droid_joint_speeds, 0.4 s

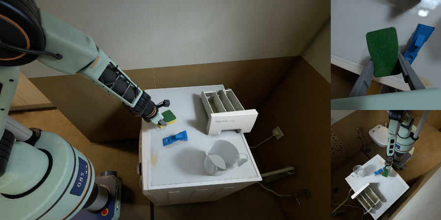R joints -12 38 11 121 59 -4 113, 538 205 96, 37 18 -91, 45 -89 1, 49. Torso joints 223. Camera 524 -199 733, 4 59 -81, 99 -10 -2

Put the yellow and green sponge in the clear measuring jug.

[-0.10, -0.02, -0.15, -0.02, 0.05, 0.11, -0.03, 0.41, 0.000]
